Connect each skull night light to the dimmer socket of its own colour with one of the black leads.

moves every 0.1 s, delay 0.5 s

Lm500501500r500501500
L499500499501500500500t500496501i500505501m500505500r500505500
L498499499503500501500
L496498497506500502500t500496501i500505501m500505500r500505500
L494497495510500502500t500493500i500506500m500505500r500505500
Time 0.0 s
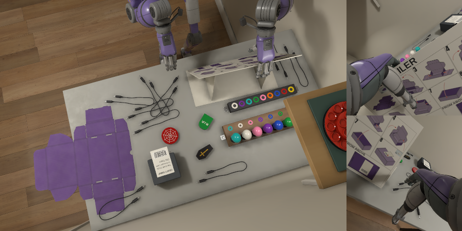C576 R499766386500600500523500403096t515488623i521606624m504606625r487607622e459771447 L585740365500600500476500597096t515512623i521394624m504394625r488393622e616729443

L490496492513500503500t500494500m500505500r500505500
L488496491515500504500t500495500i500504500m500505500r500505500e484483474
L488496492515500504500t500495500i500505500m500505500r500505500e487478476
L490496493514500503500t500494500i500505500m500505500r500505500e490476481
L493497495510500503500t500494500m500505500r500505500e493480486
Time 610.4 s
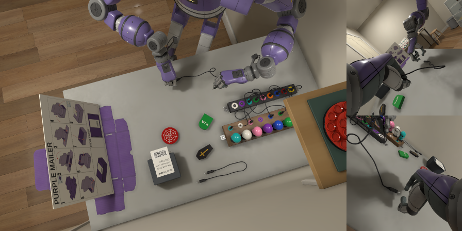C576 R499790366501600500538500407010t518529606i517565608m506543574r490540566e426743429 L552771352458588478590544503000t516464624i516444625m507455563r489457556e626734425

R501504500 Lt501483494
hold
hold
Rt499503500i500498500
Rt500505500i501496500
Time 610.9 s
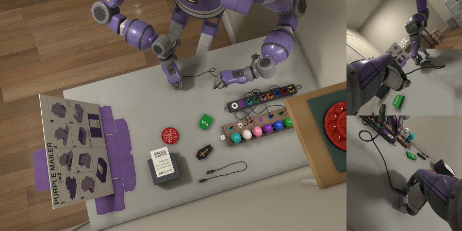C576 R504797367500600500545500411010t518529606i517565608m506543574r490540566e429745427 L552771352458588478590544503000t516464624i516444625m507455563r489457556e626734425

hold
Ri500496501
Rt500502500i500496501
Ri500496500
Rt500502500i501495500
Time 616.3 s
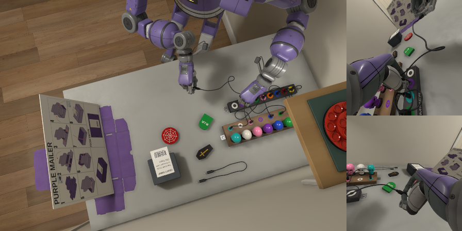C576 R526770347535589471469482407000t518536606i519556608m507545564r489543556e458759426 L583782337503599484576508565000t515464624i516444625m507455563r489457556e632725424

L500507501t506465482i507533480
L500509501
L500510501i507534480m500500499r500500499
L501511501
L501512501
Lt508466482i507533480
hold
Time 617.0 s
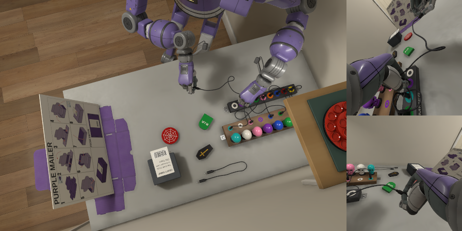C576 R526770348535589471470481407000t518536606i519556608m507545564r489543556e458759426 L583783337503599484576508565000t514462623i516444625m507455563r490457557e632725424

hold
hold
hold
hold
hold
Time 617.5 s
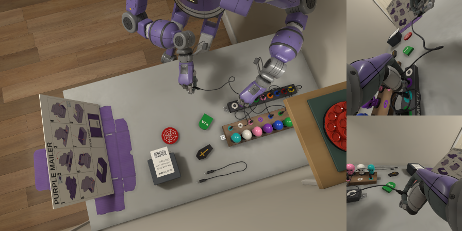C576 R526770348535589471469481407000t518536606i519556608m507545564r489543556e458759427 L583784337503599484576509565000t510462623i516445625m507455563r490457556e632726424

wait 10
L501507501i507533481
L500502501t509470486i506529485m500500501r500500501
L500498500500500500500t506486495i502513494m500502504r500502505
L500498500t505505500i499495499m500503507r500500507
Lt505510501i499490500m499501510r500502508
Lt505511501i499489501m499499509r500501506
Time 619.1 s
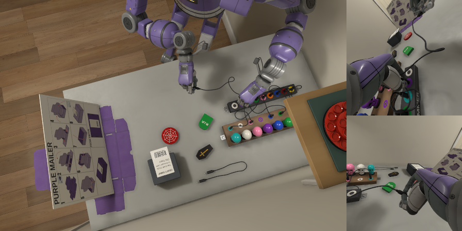C576 R526770348535589471469481407000t518536606i519556608m507545564r489543556e458759426 L583784337503599484576509565000t510462623i516445625m507455563r490457556e632726424

R500500500 L500498500r500502504
R502499499499500499500 L500492500t500503501i500498501m500499504
R504498498498500498500 L500484500500501500500t499500500m500499503
R509495495496499495500e500500498 L499471500499503501500m500499500
R514492492494497492500t500509496i502490494m500501499r500500499 L499460499498506502500m500500498
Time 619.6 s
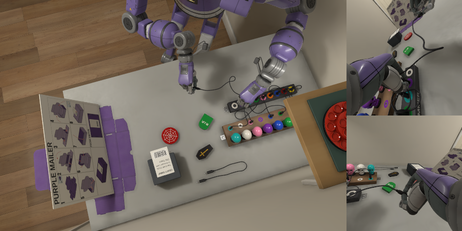C576 R526770347535589471470481407000t518536606i519556608m507545564r489543556e458759426 L583783337503599483576509565009t515470624i515436625m506457573r490459565e632726425

R518490489492497490500 L498455498495513504500
R520489488492497489500 L497455498492520506500
R521488487491497488500 L497457497490523507500
R521488487491497488500 L497460495490525507500
R521488487491497489500e509500497 L496463494490526507500
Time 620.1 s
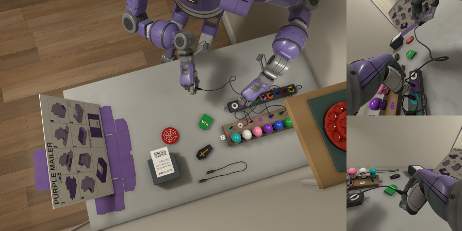C576 R530768345542584467470478407000t518536606i519556608m507545564r489543556e458759426 L583771336500598482578511561013t515473624i515434626m506456575r490460566e634721425

R521488487492496489500 L495465494489526508500
R522488486491496489500 L495467493489527509500
R523488486491497488500 L494470493489528508500
R523488486491497487500 L492474492488528508500
R523488485490496487500e519500495 L490479491488528508500
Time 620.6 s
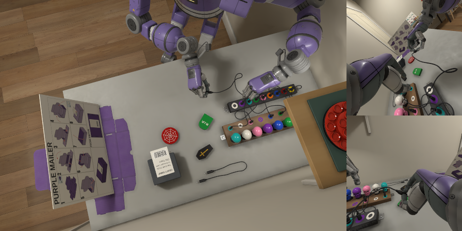C576 R541761338560568457470470410000t518536607i519556608m507545563r489543556e463760425 L580749334479593470594528521013t515473624i516434626m506456574r490460566e636719420

R524487484490496487500e518498491 L488488491490525507500
R523488485490497488500e521497492 L487497491492520506500
R518491489492498490500e519498496 L488504492495512504500
R511495494495498494500e514499500 L491508495
R504497498498499497500 L495506498
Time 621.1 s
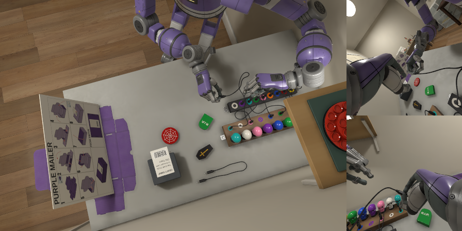C576 R554753330575545452468462413000t518536607i519556608m507545563r489543556e472760424 L575733330449581470585541466013t515473624i516434626m506456574r490460566e635719402

L498502500
R500500500
hold
hold
hold
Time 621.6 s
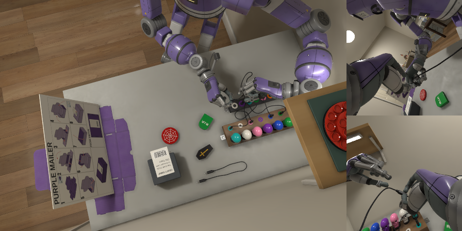C576 R562749325583528451466456417000t518536607i519556608m507545563r489543556e480759422 L569734327439575475574543447013t515473624i516434626m506456574r490460566e635715392

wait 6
L498503499501499500500
L496506498503498501500
L494510496505496501500
L492515495507495502500
L490518496508494502500
L490518499507494502500e499503501
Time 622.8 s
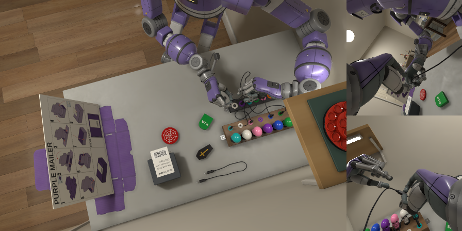C576 R562748325583528451466456417000t518536607i519556608m507545563r489543556e481759422 L569734327439575475574543448013t515473624i516434626m506456574r490460566e635715392

L493514502504497501500
L497509504
L499504503
hold
hold
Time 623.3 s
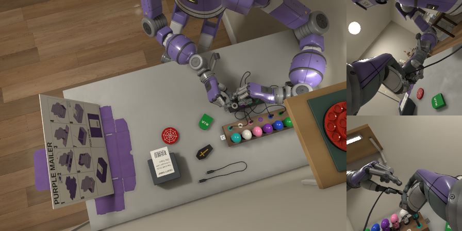C576 R562749324583528451466456417000t518536607i519556608m507545563r489543556e481759422 L565742326439576479577551461013t515473624i516434626m506456574r490460566e634717392

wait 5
Lt500495500i500506500
hold
Li500507499
Lt500496500i501507500
Lt500496500
Lt500496500i501505500
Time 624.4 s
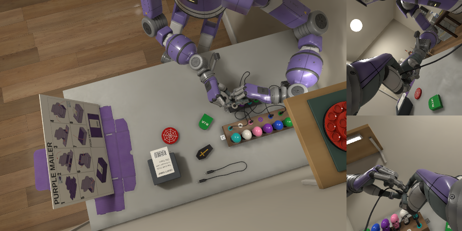C576 R562749325583528451466456417000t518536607i519556608m507545563r489543556e481759422 L564744327439576479577551462013t515473624i516434626m506456574r490460566e634717393

Lt500499499
Lt500493498i501509497m500500499r500500499
Lt501487495i502515494m500500497r500500497
Lt502483494i503518492
Lt502483494m500500497r500500497
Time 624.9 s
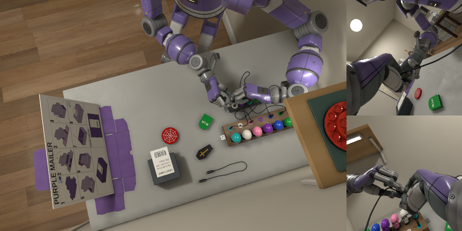C576 R562749325583528451466456417000t518536607i519556608m507545563r489543556e481759422 L564744327439576479577551462002t515467625i516443626m506456574r490460566e634717393

R500500500 Lt502483494i503517493m500500497r500500497
Lm500500497r500500497
Lm500500497r500500497
hold
Rt501505498i501495497 Lm500500497r500499497
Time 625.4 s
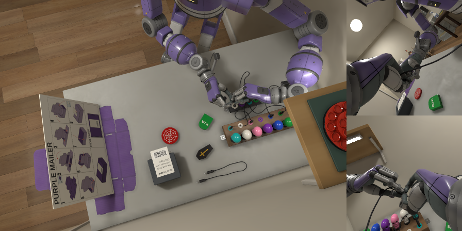C576 R562749325583528451466456417000t518536607i519556608m507545563r489543556e481759422 L564744327439576479577551462000t515466624i516446625m506456572r490460564e634717393

Rt500499500i500499500
Ri500501500e495499496
Rt500498500i500502500 Lm500500497r500499498
Rt500498500i500503500
Rt500497500i500503500
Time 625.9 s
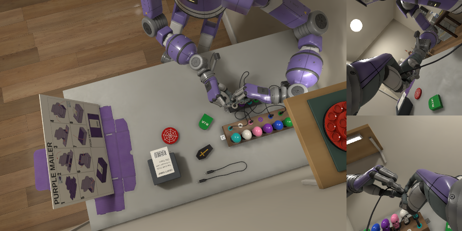C576 R562748325583528451466456417000t518536607i519556608m507545563r489543556e481759422 L564744327439576479577551462000t515465624i516446626m506456568r490460559e634717393

Rt500494500i499507500m500499504r500499504 Lm500499499r499498499
Rt500496500m500498507r500499505
Rm500498507r500499505
Rm500499507r501499505
Rr501499505
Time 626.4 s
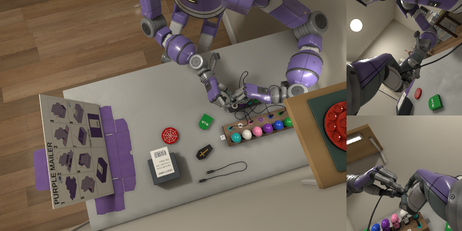C576 R562748325583528451466456417003t518534607i519558608m507545563r489543556e480759421 L564744327439576479577551462000t515465624i516446626m506456564r490458556e634717393

Rr500499504
Rm499500502e495498496
hold
R497501501r500500501e490498495
R491503502e484498495
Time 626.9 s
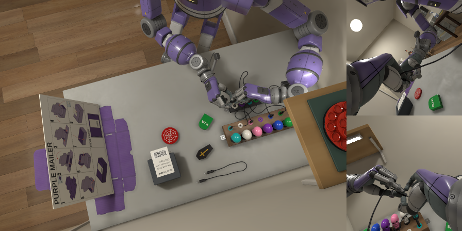C576 R562749325583528451466456417010t518529607i518565608m507543572r490541562e480759421 L564744327439576479577551462000t515465624i516446626m506455563r489456555e634717393

R480505502e474498497 L500500500
R467507503e466499503 L501501499
R468503503 L508508496502499495500
R481495501500499501500 L520518490504498487500
R495489500 L531524485506498482500
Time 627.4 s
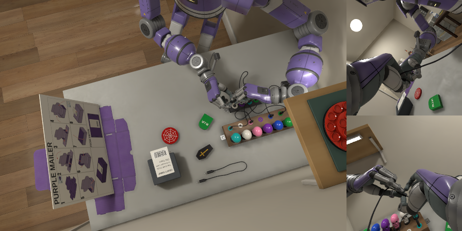C576 R562749325583528451466456417010t518529607i518565608m506543574r490540566e475758419 L564745327439576479577551462000t515465624i516446626m506455563r489456555e634717393

R505487501 L539523484506498481500e504471482
R510488502 L541521486506498482500e502473482
R512488503499500501500 L543521488506499482500e500474484
R512489505 L544522489505499483500e498476482
R510490506 L544525492505499483500e496487485
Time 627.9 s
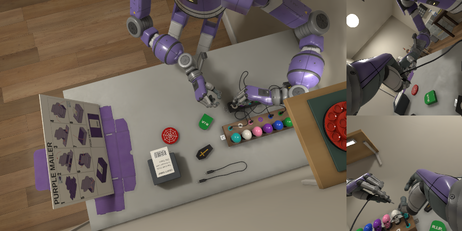C576 R549749326583529452467456417010t518529607i518565608m506543574r490541566e462756418 L570750324449584481583543465000t515465624i516446626m506455563r489456555e635712389

R507492507 L539530494504498486500e494505490
R504495507 L527534497502499491500
R502498505500499501500 L515533500501500495500
L506524500
L502513500
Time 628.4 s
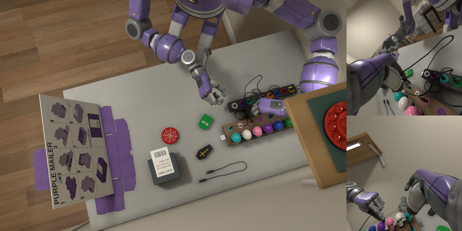C576 R554743328583529452467455417010t518529607i518565608m506543574r490541566e464755415 L594763318479597490594518470000t515465624i516446626m506455563r489456555e634701380

L500505500500500499500
R500500501
L499500500
hold
hold
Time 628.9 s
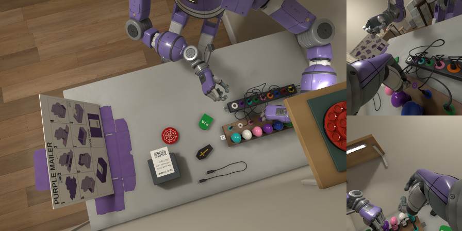C576 R556741330583530452468455417010t518529607i518565608m506543574r490541566e464755414 L604777317490599493596508472000t515465624i516446626m506455563r489456555e631709378

hold
hold
hold
L498503501500500498500
L497505502500500496500
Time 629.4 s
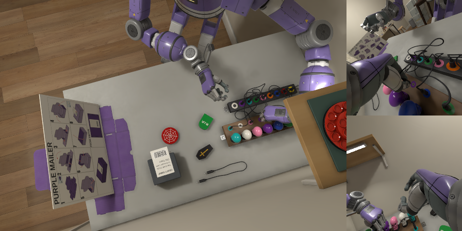C576 R556741330583530452468455417010t518529607i518565608m506543574r490541566e464755415 L604778317491599493596507472000t515465624i516446626m506455563r489456555e631709378

L498507501
L500507500
L500508500
L500508501
L500505501501500499500
Lt503484495
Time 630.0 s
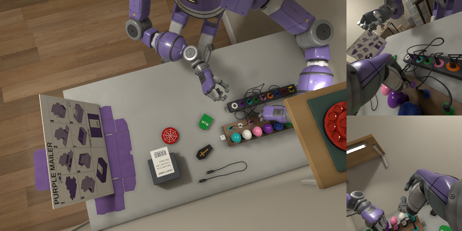C576 R556741330583530452468455417010t518529607i518565608m506543574r490541566e464755415 L604780317494600493596503472000t515465624i516446626m506455563r489456555e631709379

hold
hold
L500504500t503478492i504522490
L500505500t503477491i504523489
L500505500i504524489
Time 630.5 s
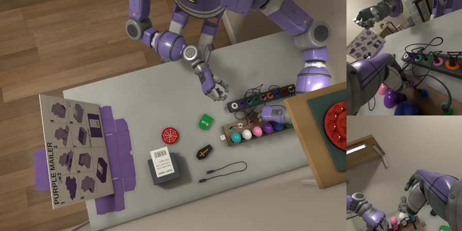C576 R556741330583530452468455417010t518529607i518565608m506543574r490541566e464755415 L604782318495600494596503472000t515465624i516446626m506455563r489456555e630711378

L501506500
L501506501
R500500499 L501505501500500500500
L501505501
hold
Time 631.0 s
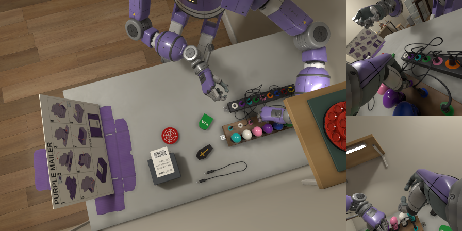C576 R556741330583530452468455417010t518529607i518565608m506543574r490541566e464755415 L604783317495600494596503472000t516465624i517445626m506455563r489456555e630712378

Lt502484494i502519492
L500502500t501494499i501507498
L500499500t500501500i499500500
Lt500502500i497499500
L500499500t501502500i499498500
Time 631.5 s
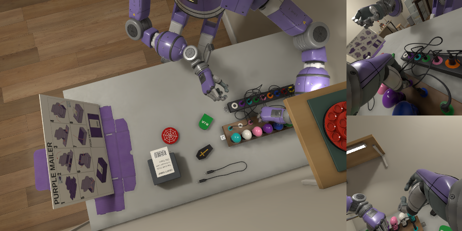C576 R556741330583530452468455417010t518529607i518565608m506543574r490541566e464755415 L604783317495600493596503472000t516464624i517445626m506455563r489456555e630712378

Lt501502499i499498499
L500498500t501505500i499493499m500501502r500501502
L500495500t500508500i499491499m500501505r501502506
L500491500t499506501i498493500m500502507r501503506
L500482500500501500500t499502501m500501507r501502507
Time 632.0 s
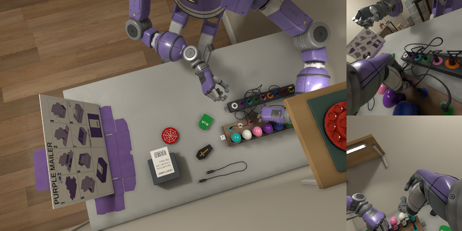C576 R556741330583530452468455417010t518529607i518565608m506543574r490541566e464755414 L604783317495600494596503472003t515467624i518443627m506455563r489456555e630712378

L499475498500502499500m500500506r500501505
L497471493499506497500
L496471489499510495500t500499500r500500502
L496476485498513494500m500500501r500500501
L495482483498515493500
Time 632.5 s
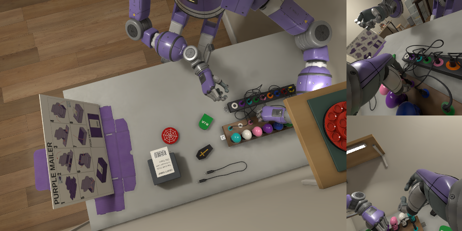C576 R556741330583530452468455417010t518529607i518565608m506543574r490541566e464755414 L604779317495600494596503471014t515474624i516434626m506457570r490459562e631709378

L494485484498514493500m500500501
L494486486499512494500
L496489491499508496500
L498493495499504498500
L500497498500502499500
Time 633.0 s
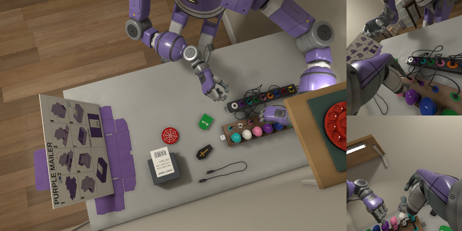C576 R556741330583530452468455417010t518529607i518565608m506543574r490541566e464755414 L602765311502600491589494454012t515473625i516434626m506457574r490460566e628708372

hold
L500500500
hold
Li499500500
Lt515494500i499493501m500500502r500500502
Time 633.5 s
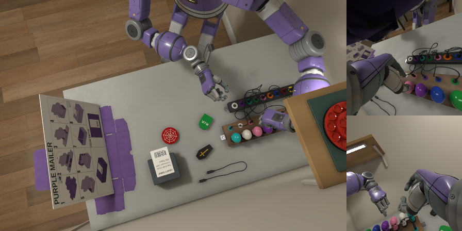C576 R556741330583530452468455417010t518529607i518565608m506543574r490541566e464755414 L600760307507599489581488443013t515473625i516434626m506457574r490460566e623710366

Lt539476492i499461496m498488532r500501516
Lt549458477i503439484m495445552r497475547
Lt536444461i510440476m495401530r493424547
Lt504443455i509462477m500402495r493402518
Lt488462470i508482485r495419484
Lt490484487i504496496m503489492r499470485
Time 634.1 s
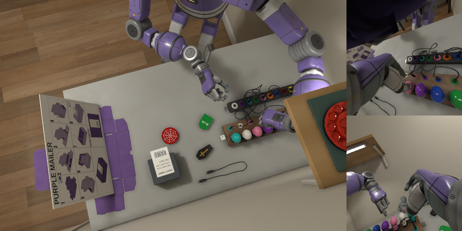C576 R556741330583530452468455417010t518529607i518565608m506543574r490541566e464755414 L600760307507599489581488443012t532466624i514422627m506457582r490461570e623710366

Lt497499500i502517512m501507506r500494495
Lt501511511i498568516m500556521r501522514
Lt494522520i495594484m501597494r505575511
Lt482530522i495574451m501595454r507598473
Lt479525516m499553439r506574441
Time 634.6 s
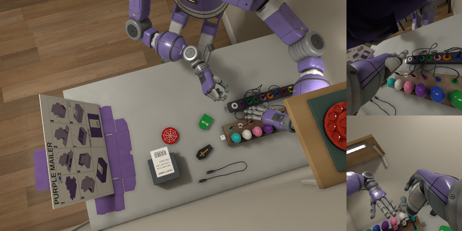C576 R556741330583530452468455417010t518529607i518565608m506543574r490541566e464755414 L600760307507599489581488443028t559398575i525360600m504350606r482360602e623710366

Lt482515507i499505476
Lt492504501i500500494
Lt497504502i500499496m500500496r500499493
L500501500t499503501
L501504502499501499500t499502500i500500498
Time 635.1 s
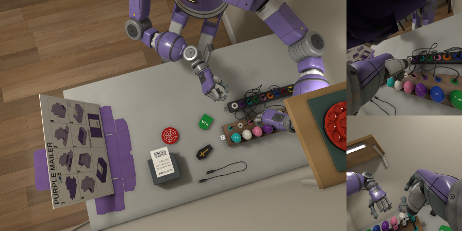C576 R556741330583530452468455417010t518529607i518565608m506543574r490541566e464755414 L601760307507599489581488443000t544427599i521459572m505460579r490461585e623710366

L504509504499503498500t500501500i500500499
L508515508499507497500t499500500
L512522513499510495500
L514530515498512494500
L514537515498512494500
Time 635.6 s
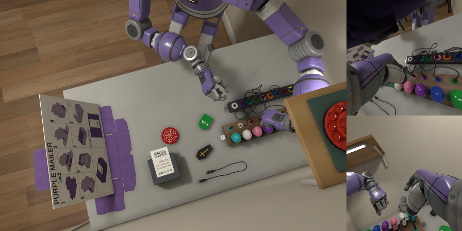C576 R556741330583530452468455417010t518529607i518565608m506543574r490541566e464755414 L601761307508599488581487442000t535434602i520458564m505460564r490462558e623710366

L509538510499508496500
L504536505500504498500
L501528501
L500519500
L500511500m500499500
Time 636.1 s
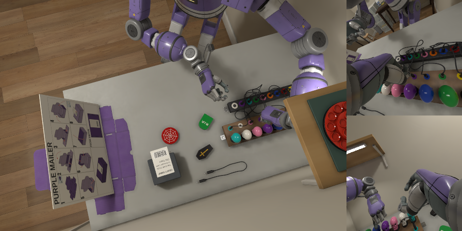C576 R556741330583530452468455417010t518529607i518565608m506543574r490541566e464755414 L607774313514598484568478430000t535434602i520458564m505460564r490462558e626710371

L501510500
L502510500
L502510500i500501499
L501511500i500501500
L502513500
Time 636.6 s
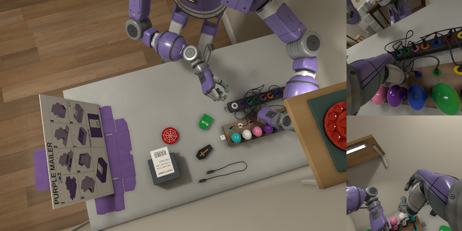C576 R556741330583530452468455417010t518529607i518565608m506543574r490541566e464755415 L608786314515597483565478427000t535434602i520458564m505460563r490462558e623716371

L503515500
L503516500500500499500m501500503
L504513499i500500502
hold
Li500500503m500501504
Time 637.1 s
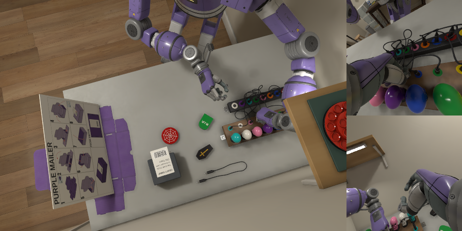C576 R555741331583530452468455417010t518529607i518565608m506543574r490541566e464755415 L607788314514597483565478427000t535435602i521458562m505459562r490462558e623717370

hold
R501501498 L504511499
R496501499500502500500 L502500499500500499500i500500503
R489502501500503501500 L498488499500500500500i500500503m499500504
R477503505500506502500e485502511 L492476498499500501500t500500499e508485501
R464505508500509503500e478503517 L486467498499501502500m499499500
R453507510500511504500e474504524 L478467498500502504500m500499499
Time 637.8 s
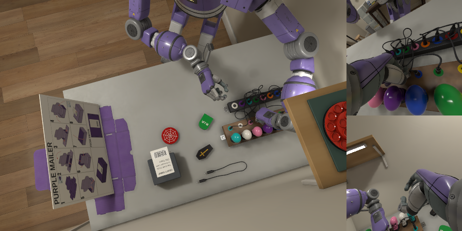C576 R555741331583530452468455417010t518529607i518565608m506543574r490541566e464755415 L607789315514597483565478427000t535435602i521458562m506460563r490462558e622718370

R446508511500512505500e472503529 L471470498501503507500i500500499m500500498
R445508511500513505500e472501531 L467473500501503510500m501500498
R444509511500513505500e473499532 L463474503501504511500
R445509511501513504500e475497532 L461476505501504511500m500500499
R446509511501513504500e476496530 L459477506501504511500
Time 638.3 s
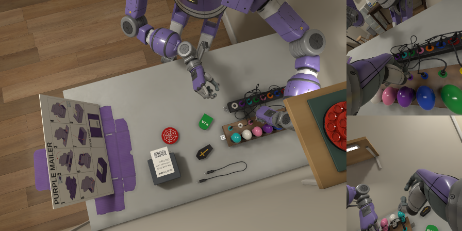C576 R540743333574533442460453421010t518529607i518565608m506543574r490541566e455757422 L601777314511598482564479426000t535435602i521458565m505460566r490462558e625712370

R444509511500513505500e476493531 L457476508501504512500
R444510511500513505500e477492530 L457476511502504512500
R444509511500513504500e478489529 L456475512501504512500
R445509511500512504500e480488527 L457476514501505512500
R446508510500512505500e482487525 L458475515501505512500
